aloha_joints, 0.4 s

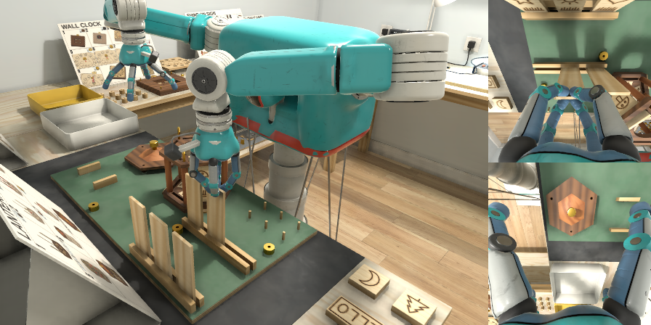R joints 84 70 -55 124 107 -100 118, 364 -240 207, -1 0 -100, 72 -69 -1, 126, tips 0 -94 108, 94 0 109, 0 92 111, -94 0 109. L joints 99 59 -86 102 -75 82 17, 467 206 150, -1 0 -100, 72 -70 -1, 5, tips 0 9 121, 10 0 121, 0 -10 121, -10 0 121. Torso joints 379. Base. Camera 836 662 524, -61 -63 -48, -73 68 2
[1.726, 1.030, -1.500, 1.772, -1.312, 1.438, 0.292, 0.04, 0.000, 0.009, 0.121, 0.010, 0.000, 0.121, 0.000, -0.010, 0.121, -0.010, 0.000, 0.121, 1.463, 1.227, -0.959, 2.159, 1.874, -1.746, 2.056, 1.00, 0.000, -0.094, 0.108, 0.094, 0.000, 0.109, 0.000, 0.092, 0.111, -0.094, 0.000, 0.109, 0.379, 0.000, 0.000, 0.000]

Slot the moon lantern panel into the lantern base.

[1.899, 1.050, -1.484, 1.684, -1.163, 1.572, 0.630, 0.00, 0.000, -0.015, 0.102, -0.025, 0.000, 0.088, 0.000, 0.025, 0.088, 0.024, 0.000, 0.091, 1.460, 1.227, -0.960, 2.160, 1.872, -1.744, 2.056, 1.00, 0.000, -0.094, 0.108, 0.095, 0.000, 0.109, 0.000, 0.094, 0.109, -0.095, 0.000, 0.109, 0.380, 0.000, 0.000, 0.000]
